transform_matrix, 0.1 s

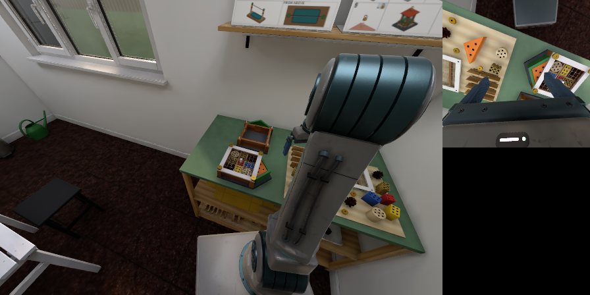R 421 -218 290, 0 0 -100, 0 100 0, 110. Base. Camera 4 144 772, 69 -5 -72, -7 -100 0
matrix: -1.000 0.000 0.000 0.421 0.000 1.000 -0.001 -0.218 0.000 -0.001 -1.000 0.290; gripper: 0.110
base: 0.000 0.000 0.000

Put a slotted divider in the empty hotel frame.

base: 0.035 -0.002 -0.119
